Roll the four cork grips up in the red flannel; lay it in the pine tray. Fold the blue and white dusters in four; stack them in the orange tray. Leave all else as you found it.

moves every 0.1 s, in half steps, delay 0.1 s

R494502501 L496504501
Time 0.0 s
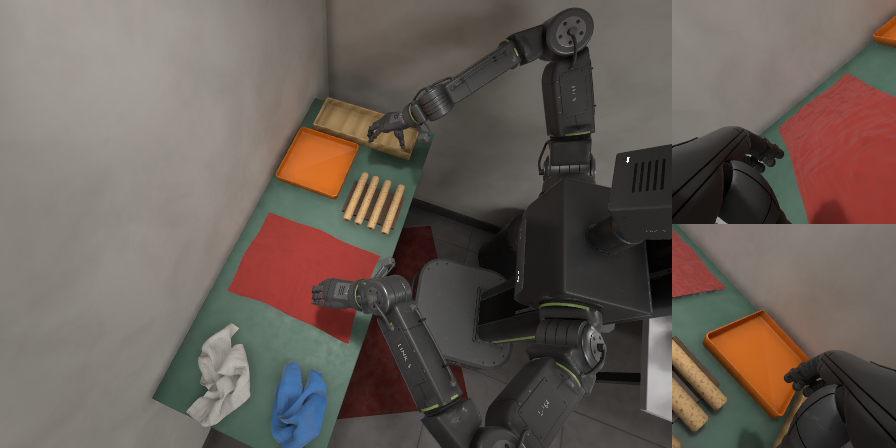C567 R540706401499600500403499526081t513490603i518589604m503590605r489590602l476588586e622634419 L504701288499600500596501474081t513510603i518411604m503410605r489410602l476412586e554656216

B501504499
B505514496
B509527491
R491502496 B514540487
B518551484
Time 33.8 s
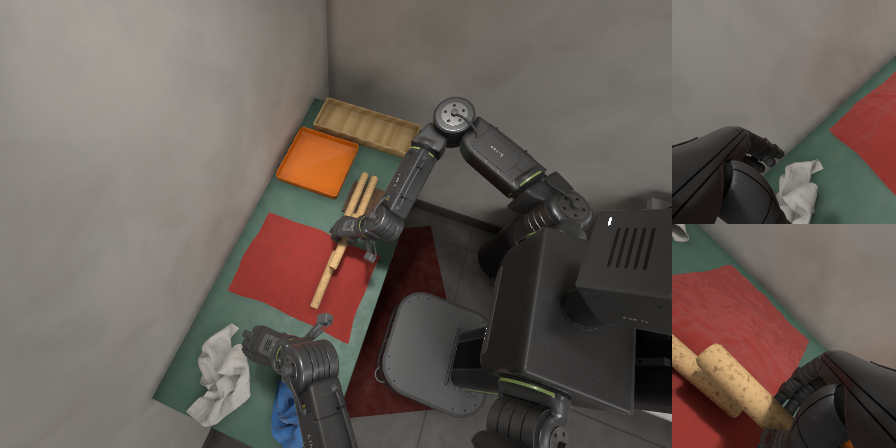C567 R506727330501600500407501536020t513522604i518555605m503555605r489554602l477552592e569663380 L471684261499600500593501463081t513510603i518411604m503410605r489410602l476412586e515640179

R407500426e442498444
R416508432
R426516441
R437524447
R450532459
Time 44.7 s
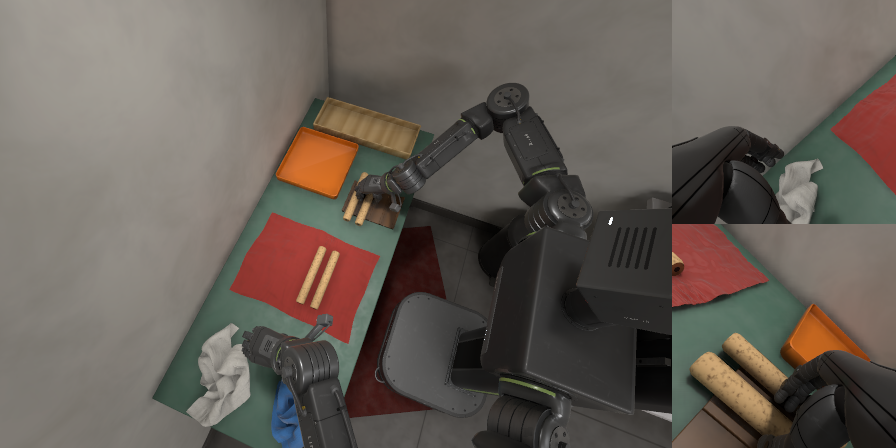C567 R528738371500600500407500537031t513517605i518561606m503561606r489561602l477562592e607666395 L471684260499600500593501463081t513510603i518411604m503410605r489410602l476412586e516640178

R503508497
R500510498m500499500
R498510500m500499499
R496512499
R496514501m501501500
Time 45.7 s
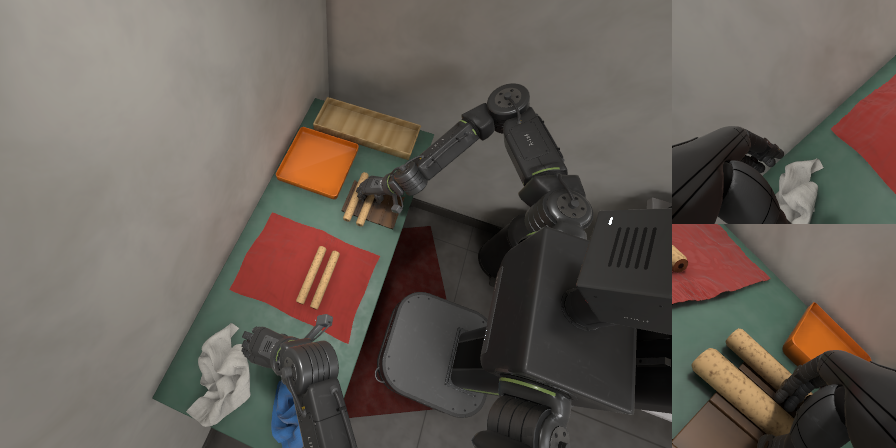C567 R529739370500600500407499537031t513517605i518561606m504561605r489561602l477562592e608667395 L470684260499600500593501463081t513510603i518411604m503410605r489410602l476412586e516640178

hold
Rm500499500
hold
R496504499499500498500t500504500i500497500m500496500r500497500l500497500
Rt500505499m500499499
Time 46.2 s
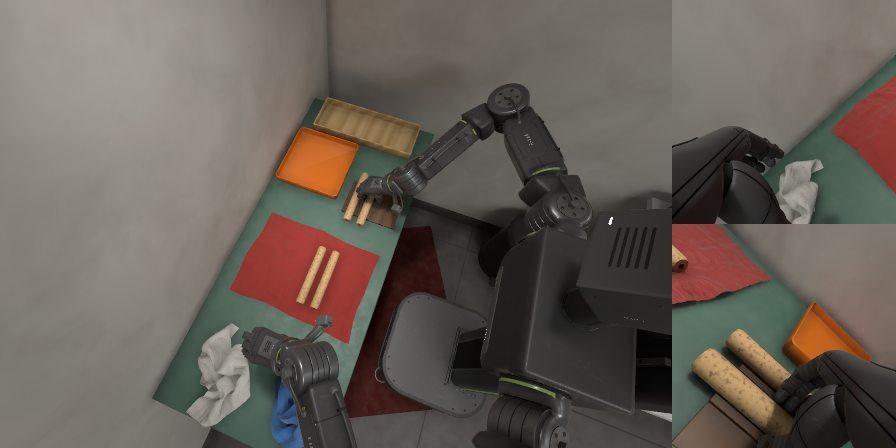C567 R529739370500600500407500537031t513517605i518561606m504561605r489561602l477562592e608667395 L471684260499600500593501463081t513510603i518411604m503410605r489410602l476412586e516640178

Rt500510498i500495499m500498499
Rt500502500i500499500m500499500
Rt500504499i500497499m500498500r500498500l500497500
Rt501507499i500495499m500497500r500495500l500495500
Rt501506499
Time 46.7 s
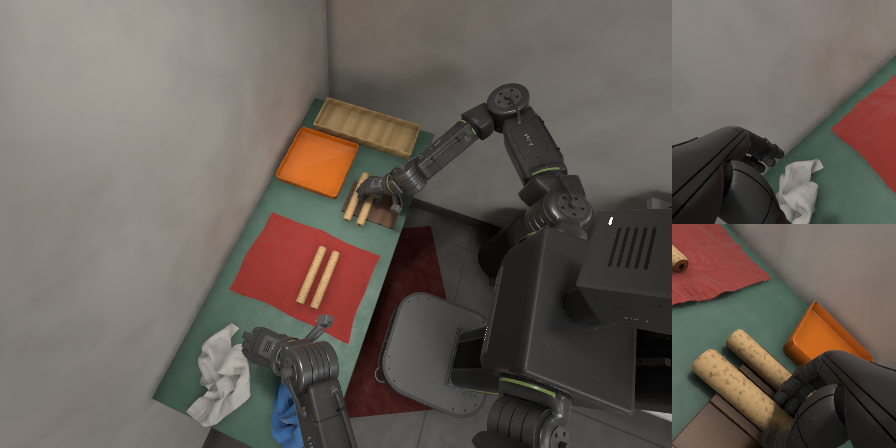C567 R529739370500600500407501537021t513524604i518557605m504558605r489557602l476559592e608667395 L471684260499600500593501463081t513510603i518411604m503410605r489410602l476412586e516640178

Rr500496500l500496500
R498506500t500503500i500498500r500499500
R498508500t500502500
R498510500t500501500i500499500m499500500
Rt500500499
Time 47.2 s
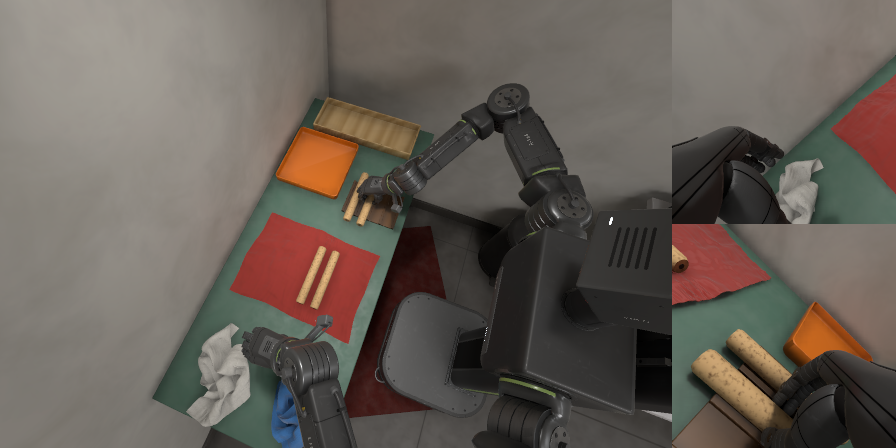C567 R529739370500600500407500537020t513524604i518556605m504556605r489555603l476553592e608667395 L471684260499600500593501463081t513510603i518411604m503410605r489410602l476412586e516640178

R498510500i499500500
hold
Rt500500501m501500500
R498506500
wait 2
Rt500501499
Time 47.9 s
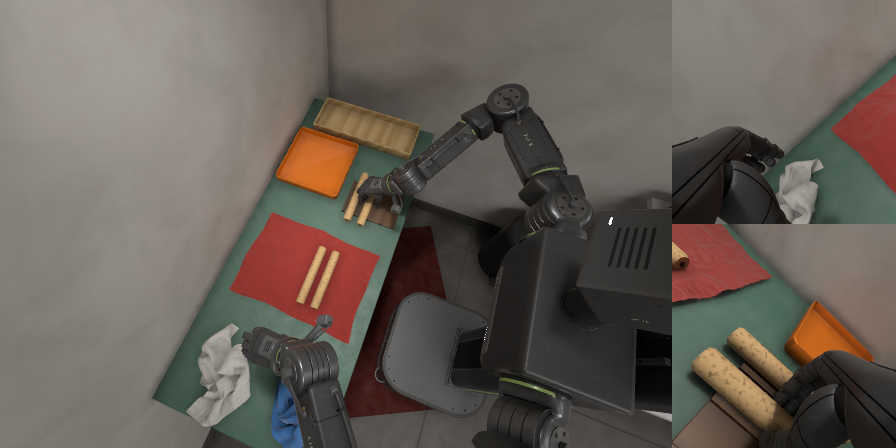C567 R529740370500600500407500537023t513521605i517557605m504557605r489555603l476553592e607667395 L471684260499600500593501463081t513510603i518411604m503410605r489410602l476412586e516640178

Rt500506498i500498499m500499500
Rt501511497i500496499m500498500
Rt501513497i500494499r500498499
Rm500497499
Ri500493499m500496499l501499500
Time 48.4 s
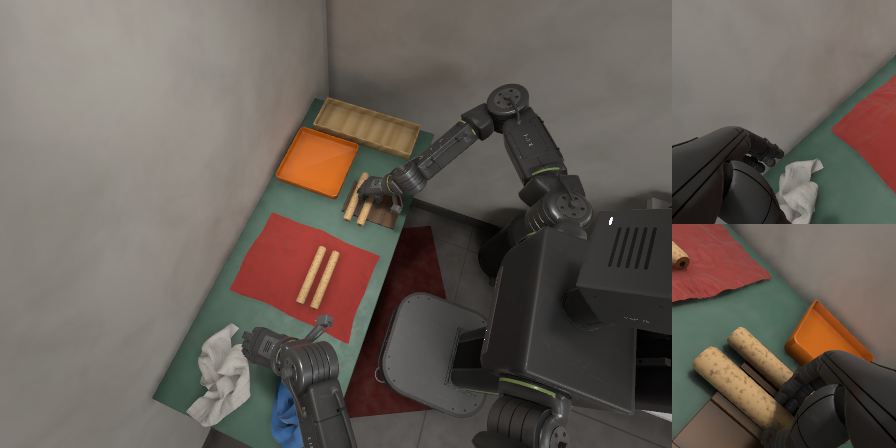C567 R529740370500600500407501537020t513524604i517557605m504557606r489556603l476553592e608667395 L471684260499600500593501463081t513510603i518411604m503410605r489410602l476412586e516640178

Ri500493498
hold
hold
R498498500
R498492500
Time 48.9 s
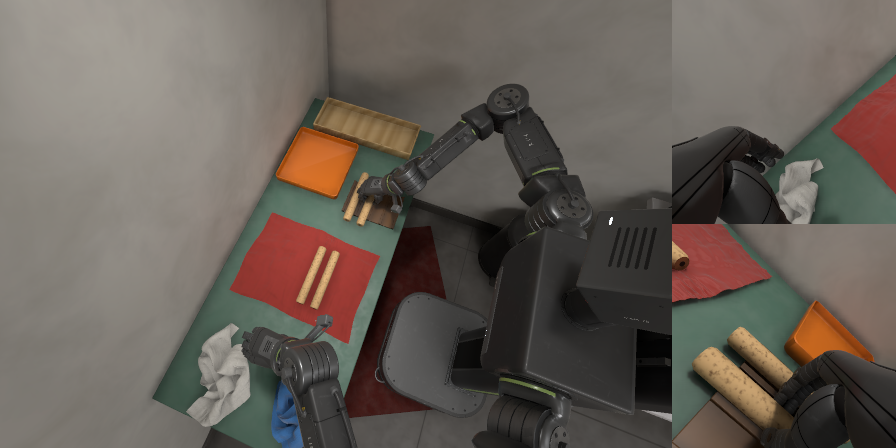C567 R529740370500600500407501537020t513524604i517556605m504556605r489556602l477552592e608667395 L471684260499600500593501463081t513510603i518411604m503410605r489410602l476412586e516640178

R498480500
R498472500
R496466499
R495466497
R483470486
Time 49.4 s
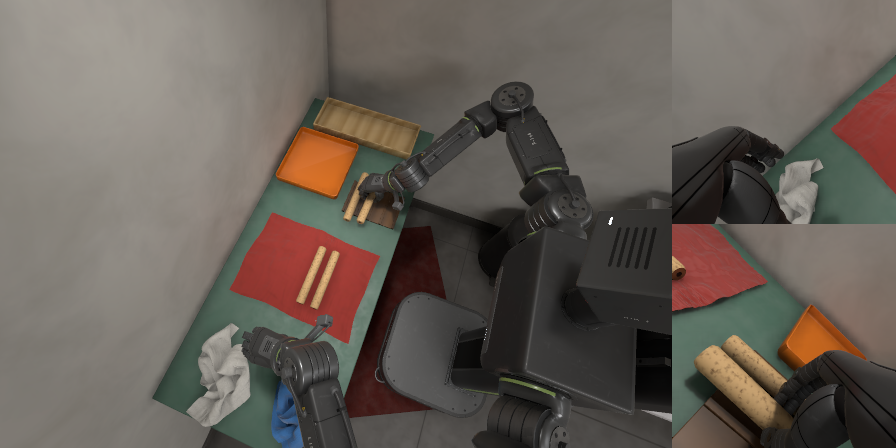C567 R529735370500600500407501537020t513523604i517556605m504556605r489555602l477552592e609666395 L471684260499600500593501463081t513510603i518411604m503410605r489410602l476412586e516640178

R470476470
R446482450500498500500
R428488433e434490490 L496504499
R416494422e419492484
R413496419500498500500e415488479
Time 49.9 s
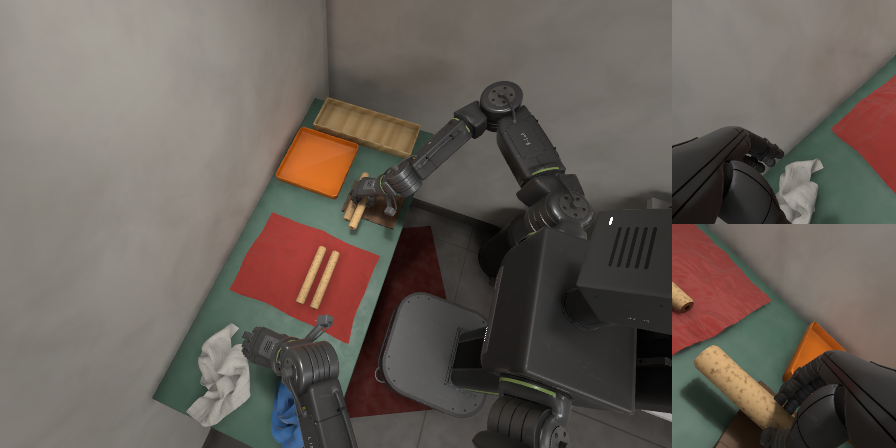C567 R521730362500600500407501536020t513523604i517556605m504556605r489555602l477552592e601664394 L471684260499600500593501463081t513510603i518411604m503410605r489410602l476412586e516640178

R413496417
R413494417500496500500
R413494417
R413494417t499512497i500494499r500499500
R411494416500498500500e429494456
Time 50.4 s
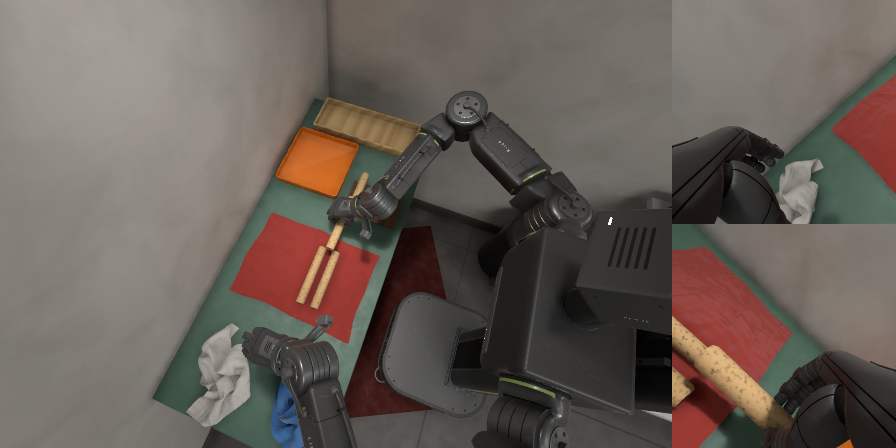C567 R504728345501600500406501535020t513523604i517556605m504556605r489555602l477552592e578664386 L471684260499600500593501463081t513510603i518411604m503410605r489410602l476412586e516640178

R411496416e430492450
R411496416
R413496417500498502500
R418500422
R425508428
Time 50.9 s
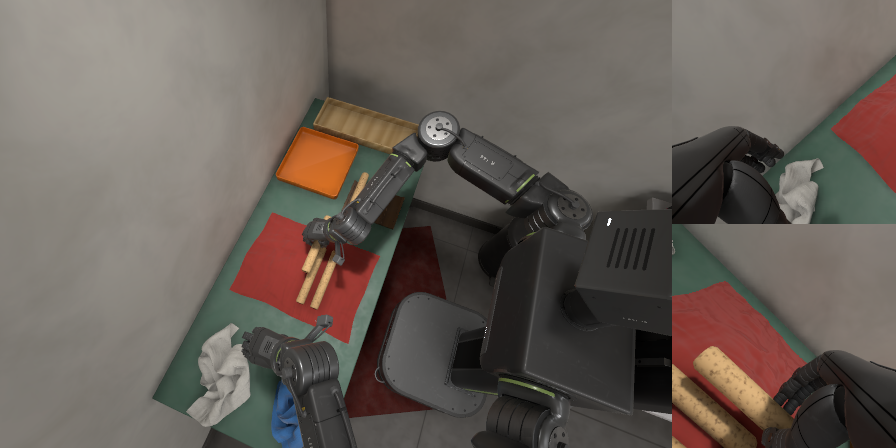C567 R487727328501600500406501534020t512524604i518556606m504556606r489555602l477552592e559664371 L471684260499600500593501463081t513510603i518411604m503410605r489410602l476412586e516640178

R435516439502498500500
R443524447e469504457
R453532457
R463536468500500502500
R476542480
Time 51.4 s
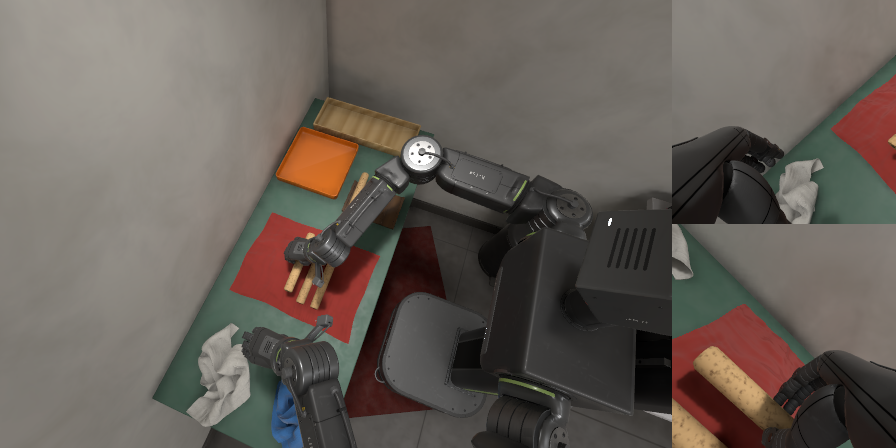C567 R476730316501600500406501533020t512524604i518556606m504556606r489555602l477552592e549668357 L471684260499600500593501463081t513510603i518411604m503410605r489410602l476412586e516640178

R486544490
R493540496
R494532499
hold
Rt501511496m500496498
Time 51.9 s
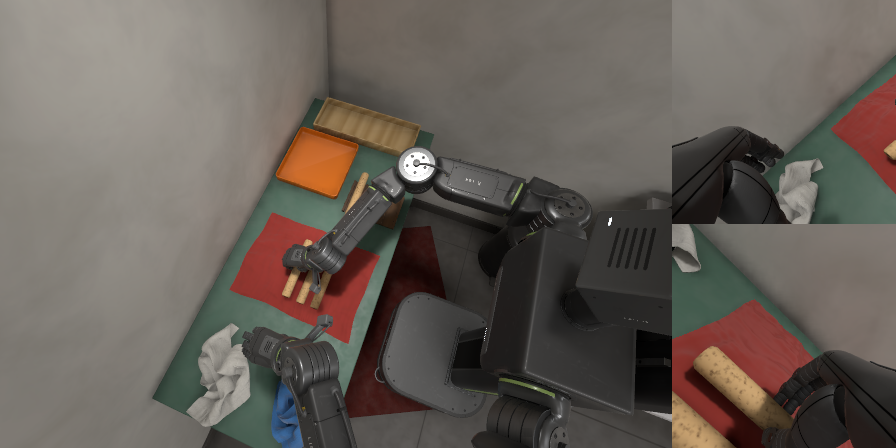C567 R474737314500600500406500533020t512524604i518556606m504556606r489555602l477552592e547672353 L471684260499600500593501463081t513510603i518411604m503410605r489410602l476412586e516640178

hold
hold
hold
R496506499
R496508499
R496512499
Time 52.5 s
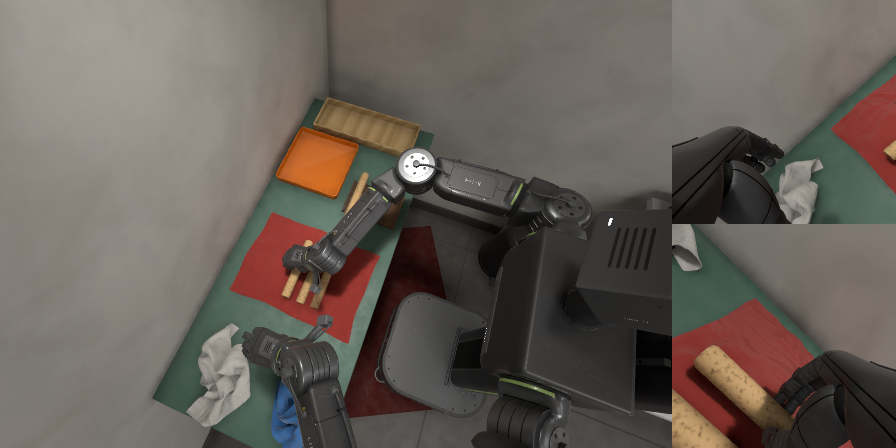C567 R474737314500600500406500533020t512524604i518556606m504556605r489555602l477552592e547673353 L471684260499600500593501463081t513510603i518411604m503410605r489410602l476412586e516640178

R496514499502500499500
R496516499
R497516497
R497516497502502499500
R499514498
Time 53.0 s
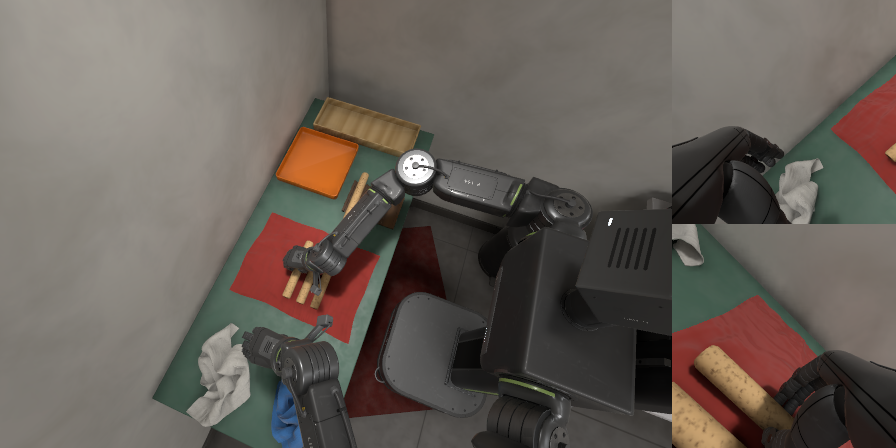C567 R474739314501600501406500533020t512524604i518556606m504556605r489555602l477552592e547674352 L471684260499600500593501463081t513510603i518411604m503410605r489410602l476412586e516640178

R499510498
R500508498
R500506498
R503504497
R503504497
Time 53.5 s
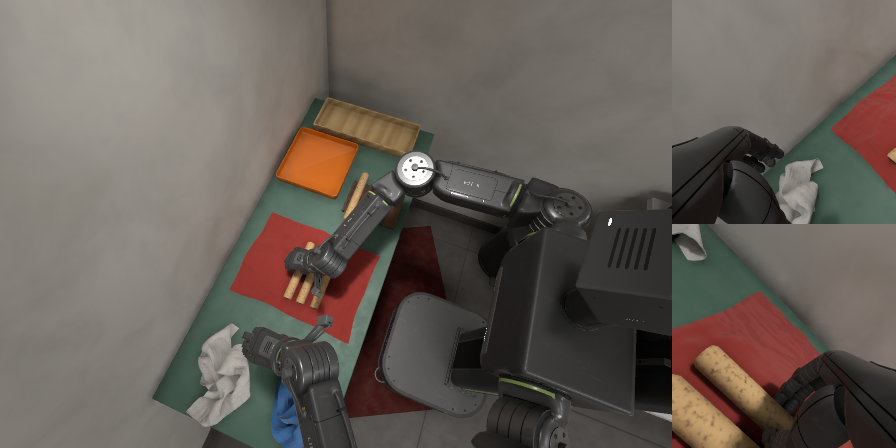C567 R475741314501600501406500534020t512524604i518556606m504556605r489555602l477552592e547675352 L471684260499600500593501463081t513510603i518411604m503410605r489410602l476412586e516640178

R503504497
R501504496
R501504496
R501504494
R503504495
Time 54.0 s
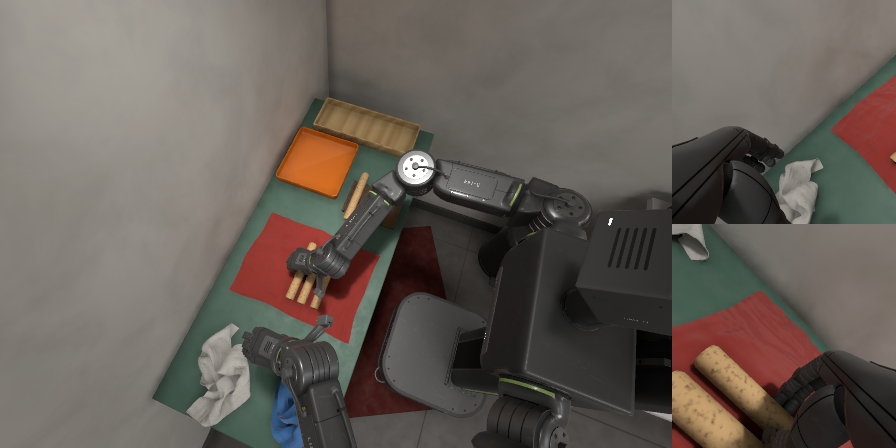C567 R476741313501600501406500534020t512524604i518556606m504556605r489555602l477552592e547675353 L471684260499600500593501463081t513510603i518411604m503410605r489410602l476412586e516640178

R503504495
R503504497
R500504498e510480525
R500506498e509482523
hold
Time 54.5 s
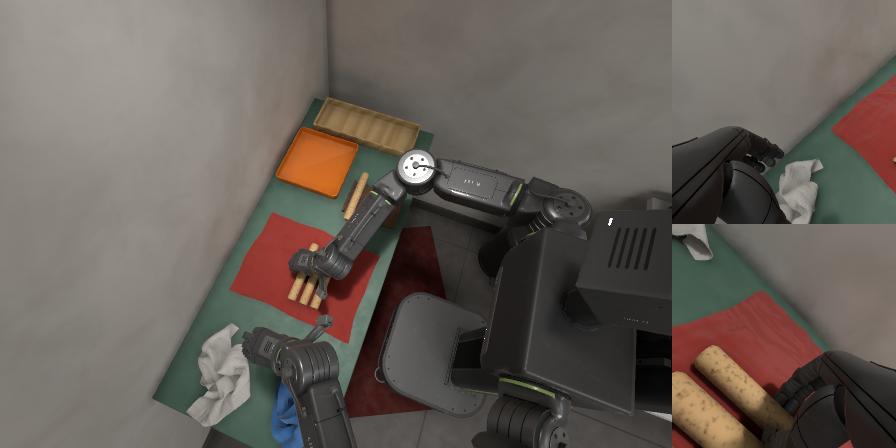C567 R478741313501600501406500534020t512524604i518556606m504556605r489555602l477552592e548675353 L471684260499600500593501463081t513510603i518411604m503410605r489410602l476412586e516640178

hold
R497504497
hold
hold
hold
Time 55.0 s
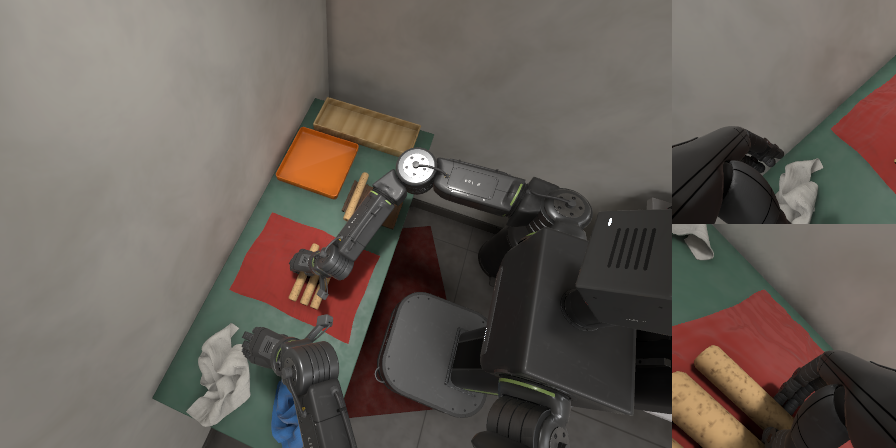C567 R479741312501600501406500534020t512524604i518556606m504556605r489555602l477552592e547674353 L471684260499600500593501463081t513510603i518411604m503410605r489410602l476412586e516640178

hold
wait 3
R496506499
R498506500
R499506498502500500500
R499506498
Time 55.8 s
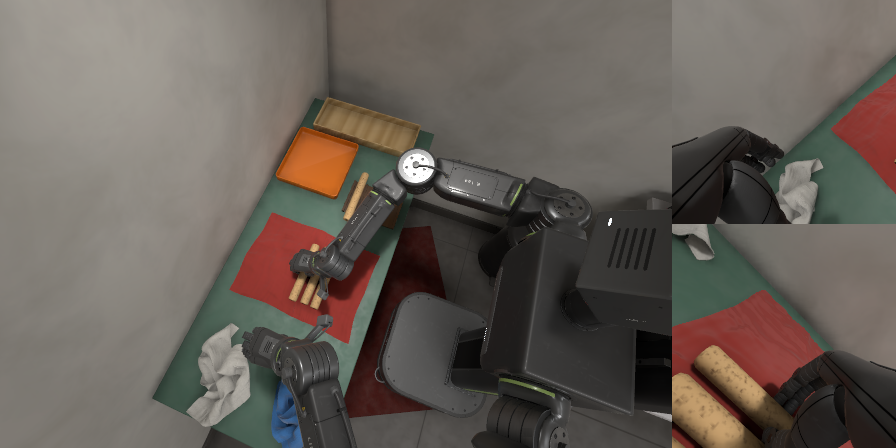C567 R479741312501600501406500534020t512524604i518556606m504556605r489555602l477552592e548674353 L471684260499600500593501463081t513510603i518411604m503410605r489410602l476412586e516640178

R499506498
hold
R496506499
R496506499
hold
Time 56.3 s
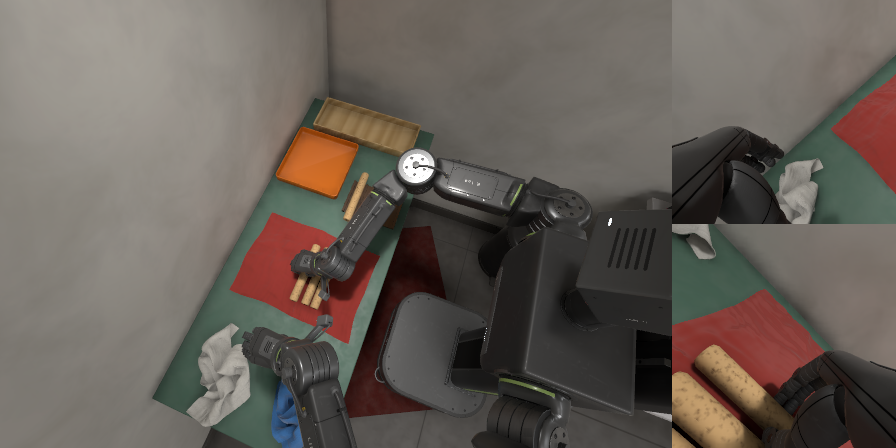C567 R479741312500600502406500534020t513524604i518556606m504556605r489555602l477552592e548674353 L471684260499600500593501463081t513510603i518411604m503410605r489410602l476412586e516640178

hold
Rt500505499i500497499m500498499
Rt500499500i500499500m500499500r500499500
Ri500501500m500501500r500501500l500501500
Rt500499500i500502500m500502500r500502500l500502500
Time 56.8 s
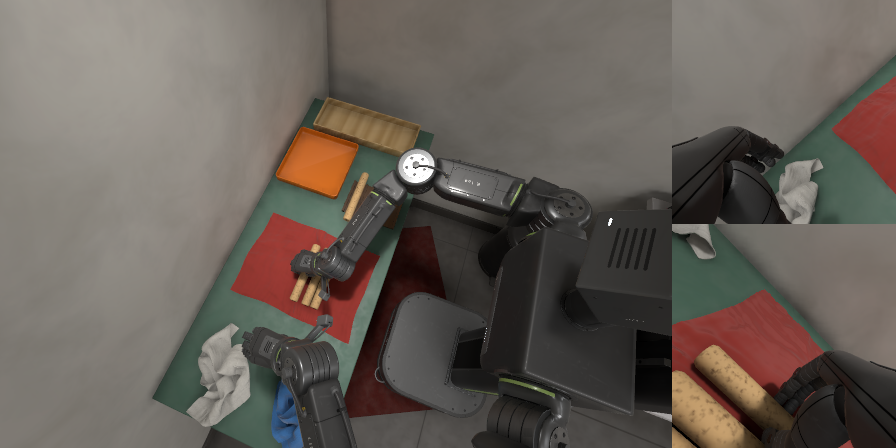C567 R479741312500600502406500534021t512523604i518557606m504557605r489555602l477552592e548674353 L471684260499600500593501463081t513510603i518411604m503410605r489410602l476412586e516640178

Rt500499500i500503500m500503500r500503500l500503500
Rt500498500r500503500l500503500
hold
hold
hold
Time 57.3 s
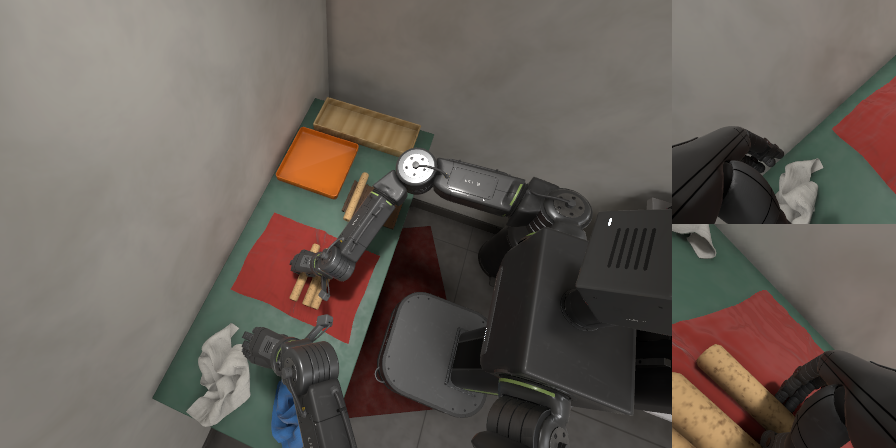C567 R479741312501600502406500534026t512521604i518560606m503560605r489559603l477556592e548674353 L471684260499600500593501463081t513510603i518411604m503410605r489410602l476412586e516640178

hold
hold
hold
R494500499
R494494499
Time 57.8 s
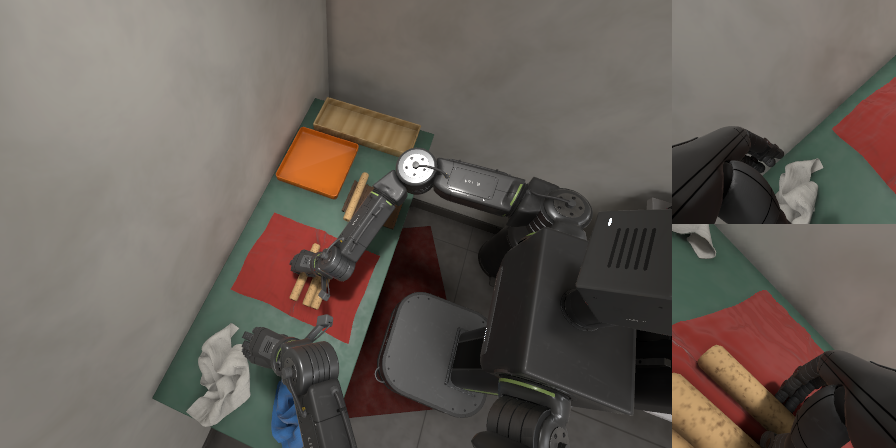C567 R479741312500600502406500534027t512521604i518560606m503560605r489559603l477556592e548674353 L471684260499600500593501463081t513510603i518411604m503410605r489410602l476412586e516640178

R494484499498500500500i500501500r500501500l500502500
R496474499t500499500l500506500
R496466499i500500499
R496462499498500500500i500499500
R497462505t500499501
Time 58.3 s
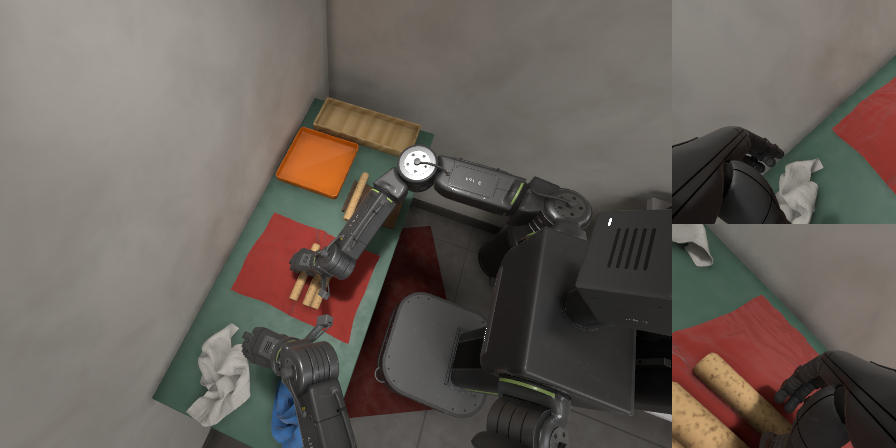C567 R479737312500600501406500534028t512520604i518561605m503560605r489560603l477561592e548672354 L471684260499600500593501463081t513510603i518411604m503410605r489410602l476412586e516640178

R503466513498500500500
R513470524
R524474537498502500500e541466566
R535480552500502500500e553466577
R543486566e565468586
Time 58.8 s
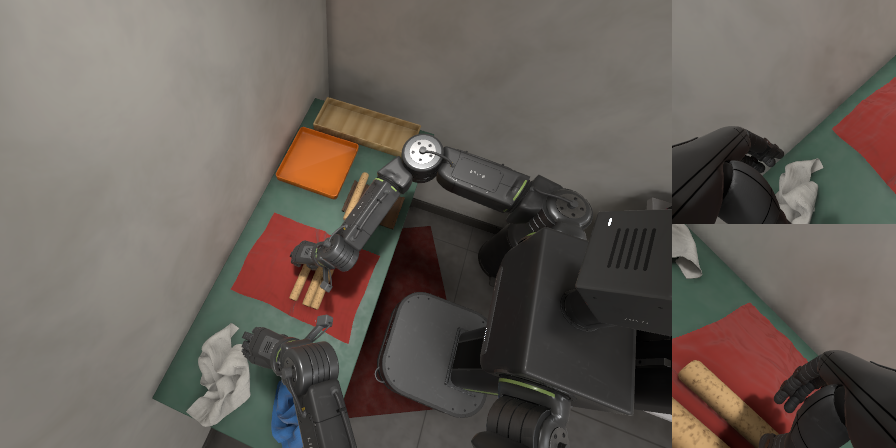C567 R482729315500600500406500534028t512519605i518560606m503560605r489560603l477562592e550668359 L471684260499600500593501463081t513510603i518411604m503410605r489410602l476412586e516640178

R550492582500502500500e576474591
R559498597e595478600
R563502610500502498500e609480601
R568504616500502498500e620484598
R570506616e628486591
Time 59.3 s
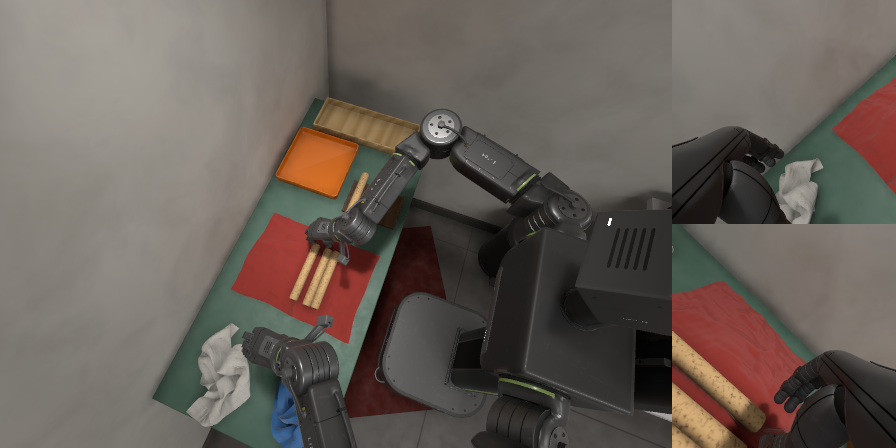C567 R493727333499600500406500535028t512519605i518560606m504560605r489560603l477562592e563664375 L471684260499600500593501463081t513510603i518411604m503410605r489410602l476412586e516640178

R570506616e634490583
R570506616e640490574
R570504618500502498500e643492564
R567508613e640494551
R561518604e631498538
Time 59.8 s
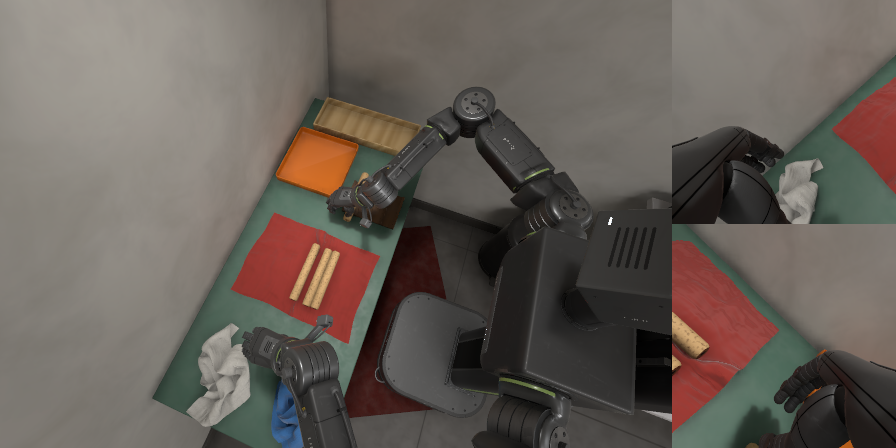C567 R507727357500600500407500536028t512519605i518560606m504560605r489560603l477562592e585663389 L471684260499600500593501463081t513510603i518411604m503410605r489410602l476412586e516640178

R549528584e611502527
R537536561
R521540538
R510538519
R501534506
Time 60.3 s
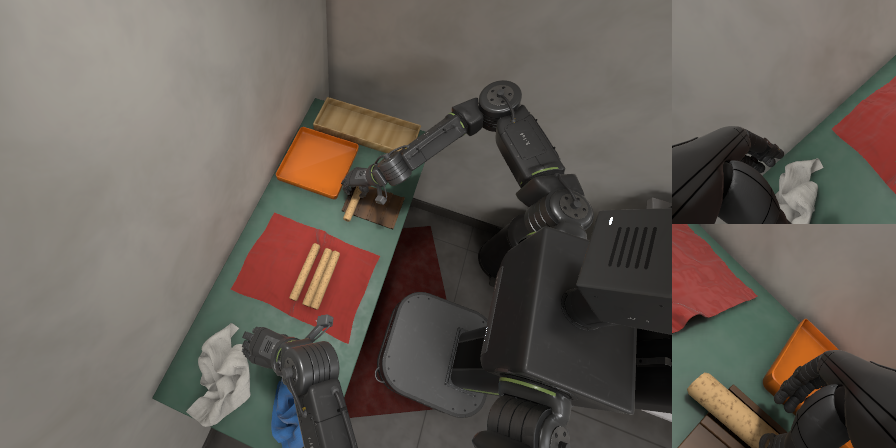C567 R518732374500600500407500536028t512519605i518560606m503560605r489560603l477562592e600664394 L471684260499600500593501463081t513510603i518411604m503410605r489410602l476412586e516640178

R498526501
R496520499
hold
hold
hold
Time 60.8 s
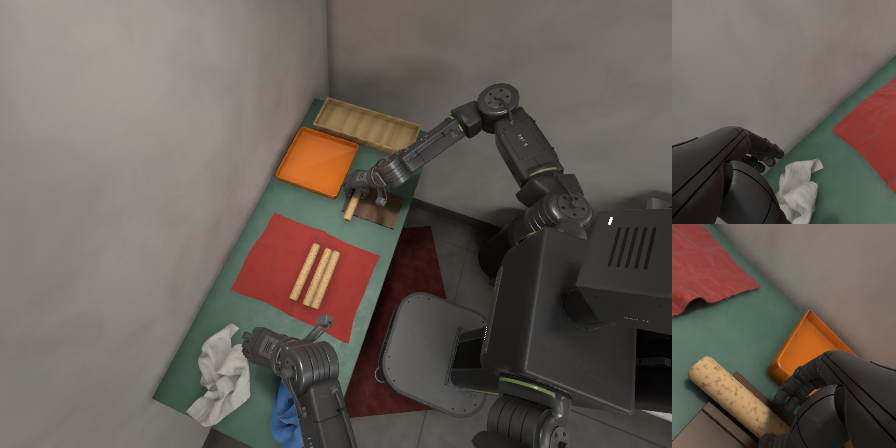C567 R518737375500600500407500537028t512519605i518560606m504560605r489560603l477562592e600666394 L471684260499600500593501463081t513510603i518411604m503410605r489410602l476412586e516640178

hold
Rt501498500i500502500m500502500r501502500l500502500
R498506500
R498510500
R498512500
R496514501
R496516501500502500500
R498516500
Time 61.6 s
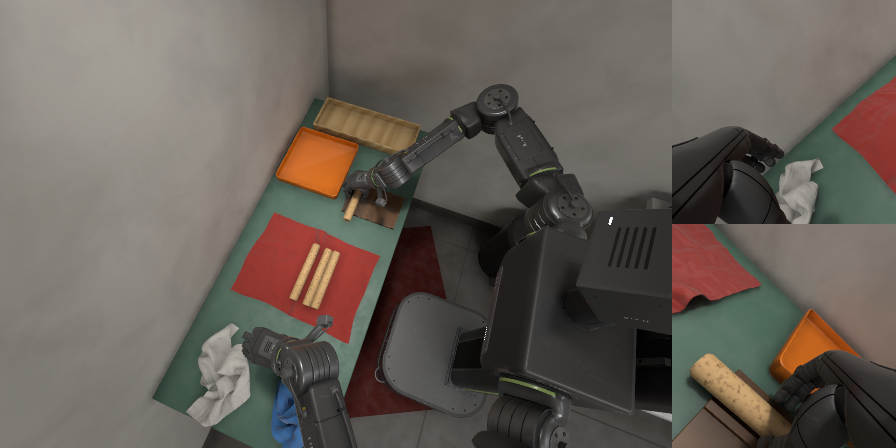C567 R518738375500600500407500537032t513517605i518562606m503562605r490562603l477563592e600666393 L471684260499600500593501463081t513510603i518411604m503410605r489410602l476412586e516640178

R498514500
hold
hold
hold
Rt500504500i500495500m500497500r500496500l500498500
Rt500506500i500493500m500495500r500494500l500496500
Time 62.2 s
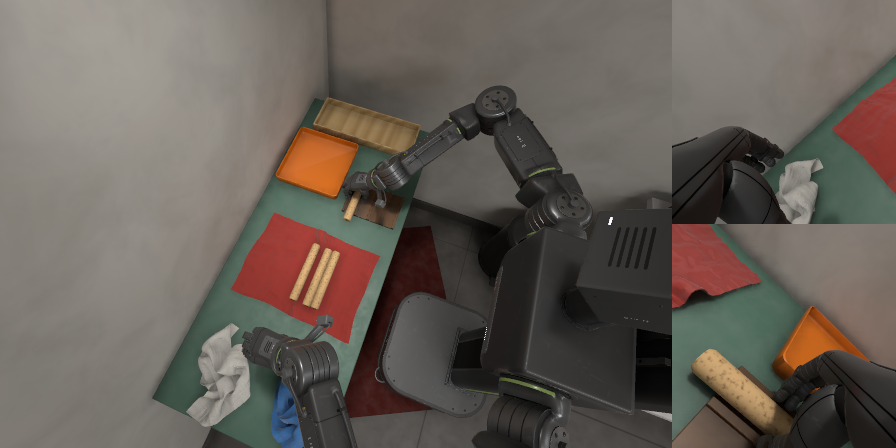C567 R518740375500600500407500537032t513517605i518562606m503562605r490562603l477563592e600667393 L471684260499600500593501463081t513510603i518411604m503410605r489410602l476412586e516640178

Rt500506500i500493500m500495500r500494500l500495500
Rt500506500i500493500m500495500r500494500l500495500
Rt500500499i500498499m500495500r500494500l500495500
Rt500500499m500497500r500494499l500495500
Rt500508498i500494498m500500499r500498499l500493500
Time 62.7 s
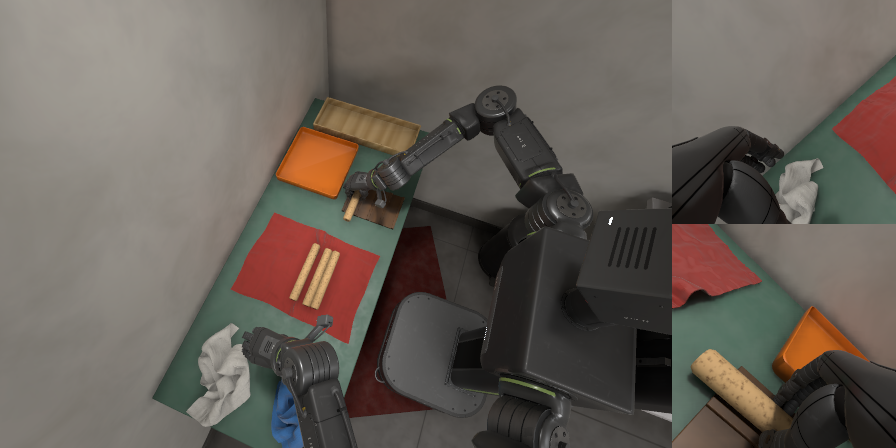C567 R518740375500600500407500537022t513520605i518555606m503555606r490554603l477557592e600667393 L471684260499600500593501463081t513510603i518411604m503410605r489410602l476412586e516640178

Rt500514497i500492498m500500499r500499499
Rt501518496i500492498m500499499
Rt501516496m500498499r500499500
Ri499491498
Rt500514496r500498499
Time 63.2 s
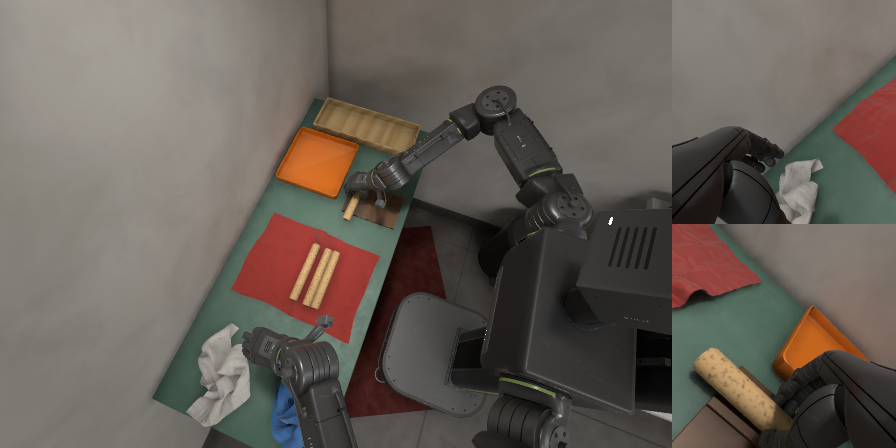C567 R519740375500600500407500537020t513522605i518554606m503555605r490553603l477550592e600667393 L471684260499600500593501463081t513510603i518411604m503410605r489410602l476412586e516640178

hold
hold
R496498499
R496490499
R496480499
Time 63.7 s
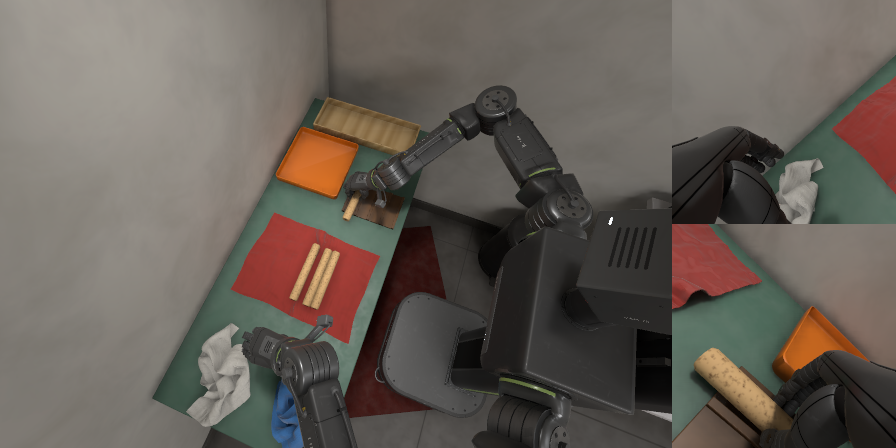C567 R518740375500600500407500537020t513522605i517555606m503555605r489553602l477550592e600667393 L471684260499600500593501463081t513510603i518411604m503410605r489410602l476412586e516640178

R498470500
R498464500498500500500
R497462497
R490466481498498500500
R480472462500498500500e506484501
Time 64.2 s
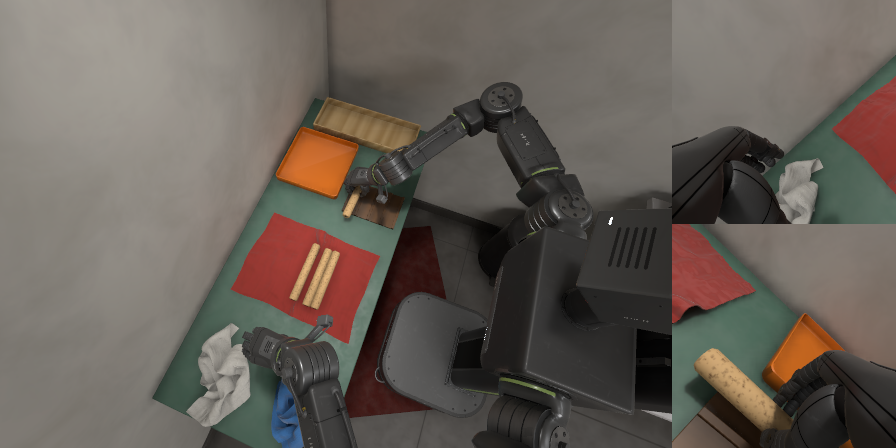C567 R518733374500600499407500537020t513522604i517555606m503555605r489553602l477550592e601665394 L471684260499600500593501463081t513510603i518411604m503410605r489410602l476412586e516640178

R467480432e480484497
R458486409500498500500e457486491
R452490393
R451490389500498500500
R450490387500498500500
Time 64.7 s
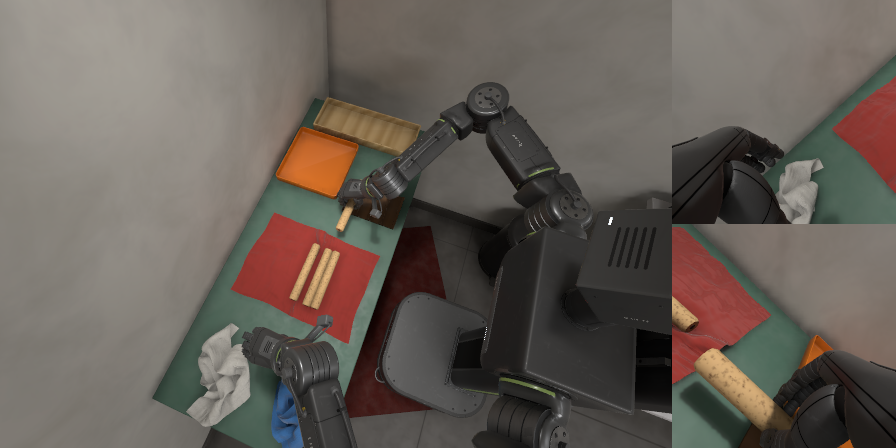C567 R512728359500600499407500536020t513522604i517555606m503555605r489553602l477550592e591663391 L471684260499600500593501463081t513510603i518411604m503410605r489410602l476412586e516640178

R452490387e433496471
R450490387500498500500e431492464
R449490389500498500500e431490460
R449490389500496500500e433492455
R451492389e436480451
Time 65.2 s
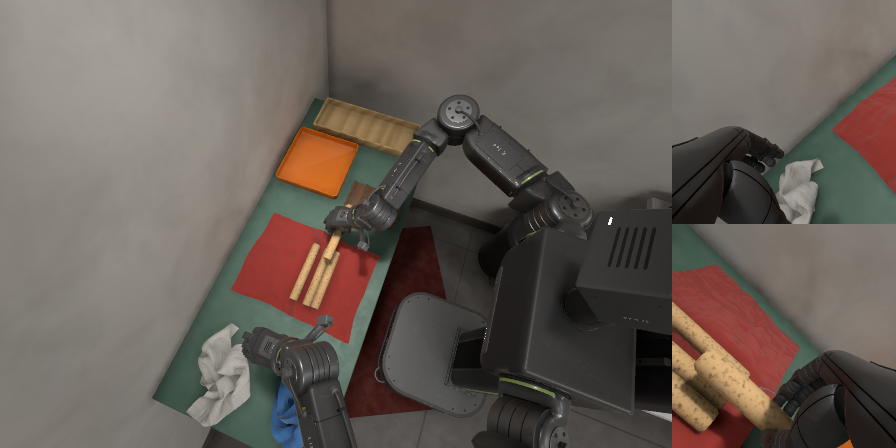C567 R503725336500600500406500535020t513522604i517555606m503555605r489553602l477550592e572663382 L471684260499600500593501463081t513510603i518411604m503410605r489410602l476412586e516640178

R454496394e436470443
R457502401e442460442
R460510410e447464440
R464516421502498499500e458476446
R470524437
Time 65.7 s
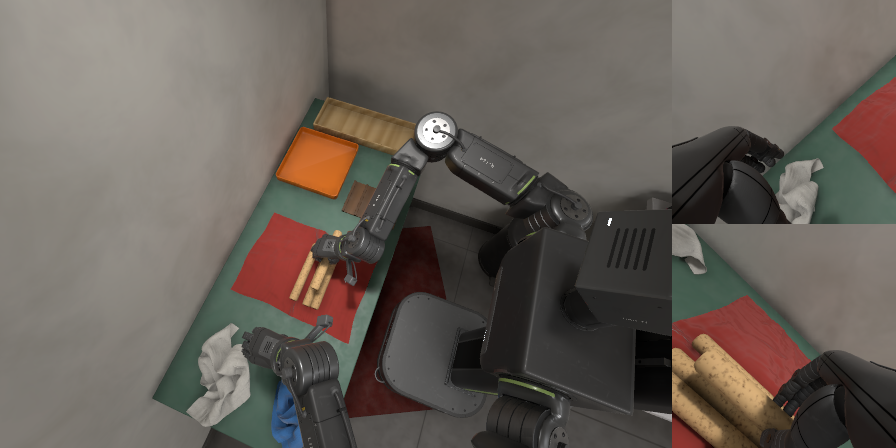C567 R494725315500600500406500534020t513522604i517555606m503555605r489553602l477550592e555659366 L471684260499600500593501463081t513510603i518411604m503410605r489410602l476412586e516640178

R477530451
R485532469
R489534485
R493532494
R496528499
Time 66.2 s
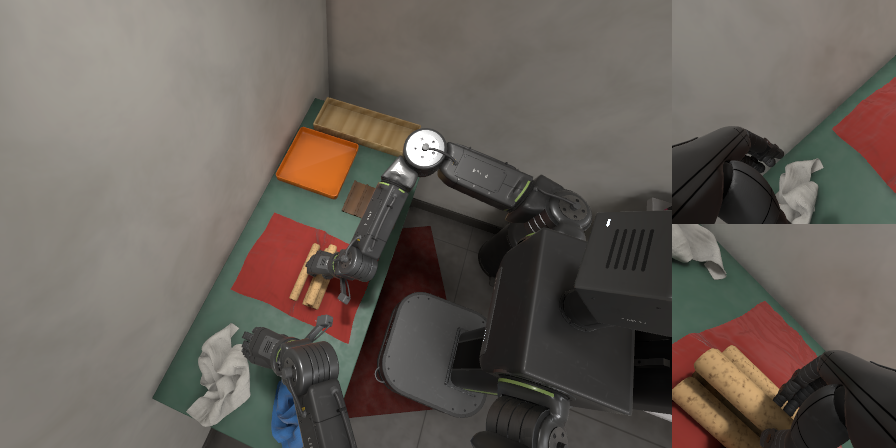C567 R491730307501600501406500533020t513522604i517555606m503555605r489553602l477550592e549661357 L471684260499600500593501463081t513510603i518411604m503410605r489410602l476412586e516640178

R496518499
hold
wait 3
R496506499
R494508499502502500500
R494512499
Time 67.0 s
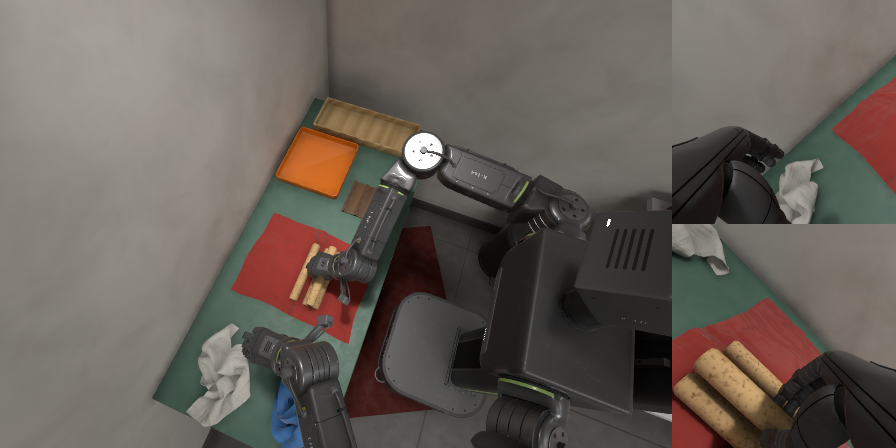C567 R491733307500600501406500533020t513522604i517555606m503555605r489553602l477550592e549664357 L471684260499600500593501463081t513510603i518411604m503410605r489410602l476412586e516640178

R492514498
R494514499
R494512499
R494510499
R494510499
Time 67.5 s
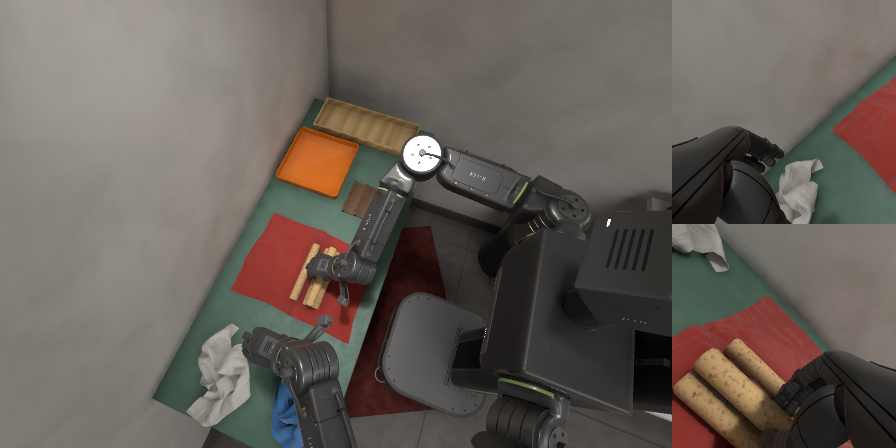C567 R491735307500600501406500534020t513522604i517555606m503555605r489553602l477550592e548665356 L471684260499600500593501463081t513510603i518411604m503410605r489410602l476412586e516640178

hold
R496508499
Rt499513497i500490497m500497499r500499500
hold
hold
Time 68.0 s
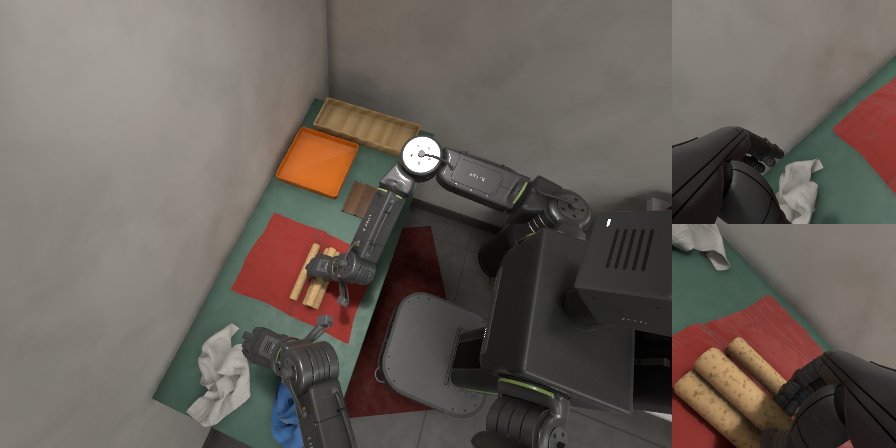C567 R491736307500600501406500534020t513522605i518555606m503555605r489554602l477550592e548665356 L471684260499600500593501463081t513510603i518411604m503410605r489410602l476412586e516640178

hold
Rt500509498i500494498m500498499
Rt500502500i500499500m500499500r500499500
Rt500499500i500501500m500501500r500501500l500501500
Rt500499500i500502500m500502500r500502500l500502500
